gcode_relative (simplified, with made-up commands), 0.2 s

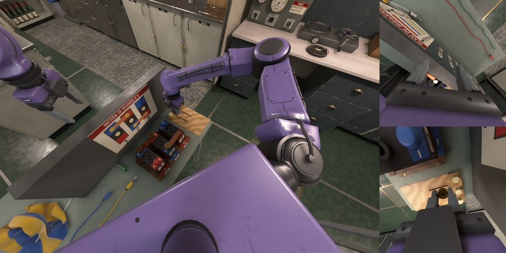R 497 -144 100, 0 0 -100, 91 41 0, 25. L 502 198 323, 0 0 -100, 88 -48 0, 66. Base. Head -27 62. Camera 107 -30 665, 42 -22 -88, -46 -89 0

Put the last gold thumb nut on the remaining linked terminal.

T1 G91 G1 X-18.2 Y6.4 Z38.4 A0.1 B0.0 C21.9 S11.7
